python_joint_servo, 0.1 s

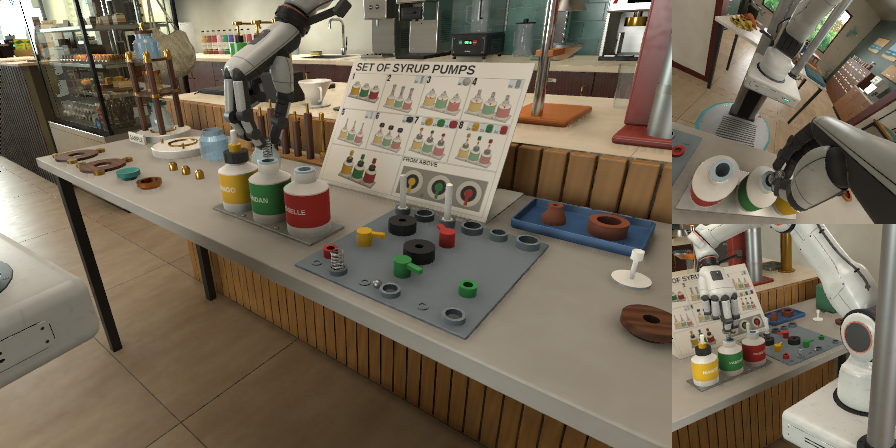R joints 3 39 71 -35 131 153, 583 1 160, 0 0 -100, -91 40 0, 9, tips 21 51 176, 34 83 178, 9 80 177, -15 61 80, -31 60 72. Torso joints 478. Base. Camera 19 -576 338, 73 55 -41, 59 -81 -4
arm.servo_j([0.049, 0.689, 1.244, -0.609, 2.284, 2.665])
arm.gripper.move(0.009)
arm.move_thumb(0.021, 0.051, 0.176)
arm.move_index(0.034, 0.083, 0.178)
arm.move_middle(0.009, 0.080, 0.177)
arm.move_ring(-0.015, 0.061, 0.080)
arm.move_little(-0.031, 0.060, 0.072)
torso.move(0.478)
base.move(0.000, 0.000, 0.000)

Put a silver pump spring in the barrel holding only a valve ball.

arm.servo_j([0.050, 0.689, 1.246, -0.606, 2.280, 2.666])
arm.gripper.move(0.000)
arm.move_thumb(0.023, 0.060, 0.174)
arm.move_index(0.033, 0.077, 0.176)
arm.move_middle(0.009, 0.077, 0.176)
arm.move_ring(-0.015, 0.062, 0.079)
arm.move_little(-0.030, 0.059, 0.072)
